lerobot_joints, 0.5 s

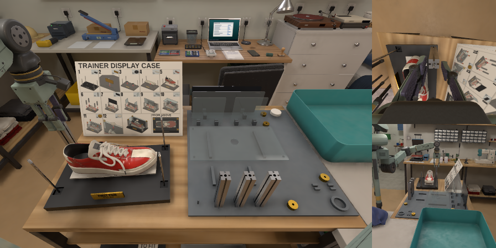R joints -52 108 80 77 75 103 86, 789 110 179, 2 0 -100, 91 -41 1, 34. Torso joints 618. Base. Head -29 41. Camera 230 -40 535, 66 -36 -66, -48 -88 0
{"j1.pos": -51.9, "j2.pos": 107.7, "j3.pos": 79.6, "j4.pos": 77.1, "j5.pos": 75.0, "j6.pos": 102.7, "j7.pos": 85.7, "grip.pos": 28, "t1.pos": 617.9, "forward.pos": 0.0, "left.pos": 0.0, "turn_left.pos": 0.0, "pan.pos": -28.6, "tilt.pos": 41.4}

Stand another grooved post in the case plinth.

{"j1.pos": -55.9, "j2.pos": 111.8, "j3.pos": 72.9, "j4.pos": 92.3, "j5.pos": 67.0, "j6.pos": 104.7, "j7.pos": 72.0, "grip.pos": 36, "t1.pos": 617.9, "forward.pos": 0.1, "left.pos": -0.1, "turn_left.pos": 0.0, "pan.pos": -28.6, "tilt.pos": 41.4}
